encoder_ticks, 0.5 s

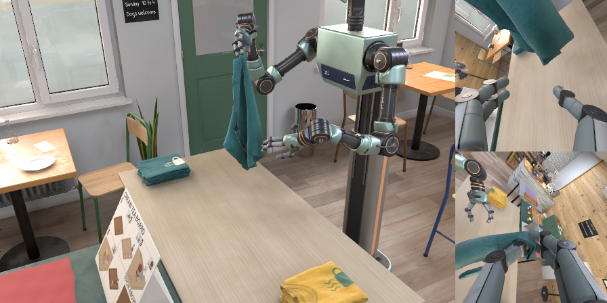R joints 49 12 119 65 -102 25, 543 -99 648, 50 77 -41, 64 -1 77, 0, tips 0 -5 146, 12 4 147, -12 6 149. L joints 4 13 112 57 -77 -7, 527 127 296, 45 -70 -56, -77 2 -63, 71, tips 0 45 145, 12 -43 146, -12 -43 146. Torso joints 858. Base. Camera 1297 1444 1035, -36 -83 -43, -91 42 -4
2607,2183,3401,2782,884,2337,0,0,-5,146,12,4,147,-12,6,149,2097,2200,3322,2692,1167,1971,71,0,45,145,12,-43,146,-12,-43,146,858,0,0,2048

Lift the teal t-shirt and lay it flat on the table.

2659,2178,3369,2784,865,2349,0,0,22,130,12,-14,137,-12,-18,136,2045,2311,3330,2832,1277,1891,71,0,45,145,12,-44,147,-12,-44,146,858,0,0,2048
